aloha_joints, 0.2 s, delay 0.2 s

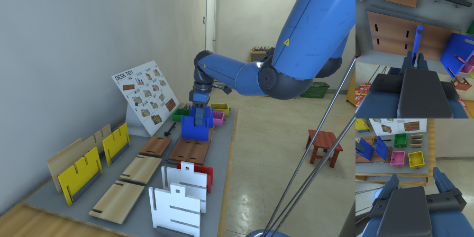R joints 79 -5 112 52 -107 -82, 304 -473 1059, 72 26 -64, 34 -94 1, 94. L joints -40 16 78 -4 -91 50, 447 -75 934, 8 1 -100, 18 -98 0, 18. Torso joints 845. Base. Camera 188 583 1267, 43 -80 -42, -89 -46 -4
[-0.699, 0.279, 1.365, -0.062, -1.589, 0.873, 0.19, 1.373, -0.083, 1.955, 0.915, -1.871, -1.433, 1.00, 0.845, 0.000, 0.000, 0.000]

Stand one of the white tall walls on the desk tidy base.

[-0.692, 0.266, 1.483, -0.062, -1.692, 0.859, 0.19, 1.372, -0.083, 1.956, 0.915, -1.871, -1.433, 1.00, 0.845, 0.000, 0.000, 0.000]
